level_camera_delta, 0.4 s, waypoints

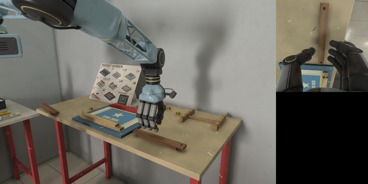R 63 345 809, 3 100 0, -62 2 -78, 42, tips 0 -34 176, 30 32 178, 0 31 178, -30 31 178. Camera 433, -1 25 97, 100 2 0

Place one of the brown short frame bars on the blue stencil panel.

R513533491500500503499t500500500i500500500m500500500r500500500
